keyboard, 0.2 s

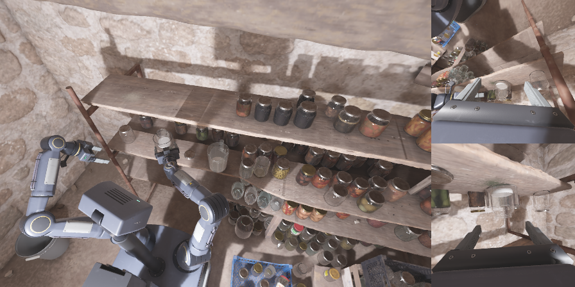R -280 873 742, -34 26 90, -94 0 -35, 98. L -576 822 640, 44 82 37, -65 0 76, 95. Camera 995, 0 75 66, 100 0 0

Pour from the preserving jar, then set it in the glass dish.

esc
